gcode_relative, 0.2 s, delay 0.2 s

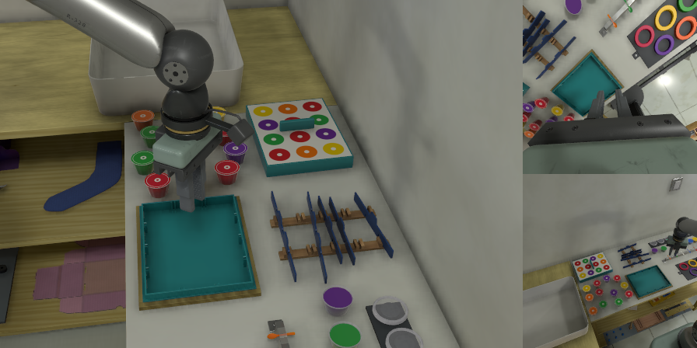R 501 -149 231, 0 0 -100, -58 -82 0, 20. Camera 471 -909 843, 14 79 -60, 99 -17 1

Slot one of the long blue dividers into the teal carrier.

G91 G1 X25.4 Y20.5 Z-14.0 A0.0 B-0.3 C-8.3 S20.2
